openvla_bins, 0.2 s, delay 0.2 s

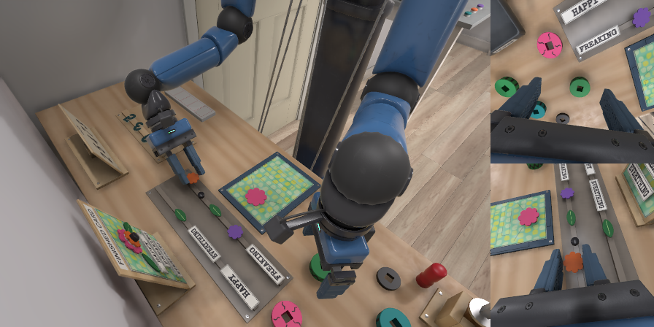R -125 26 654, 45 88 17, -76 48 -45, 33. L 120 155 454, -3 67 74, -6 -74 67, 94. Camera 556, 3 -67 -74

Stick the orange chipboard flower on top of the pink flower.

160 134 123 128 128 128 76 128 128 128 128 128 128 255
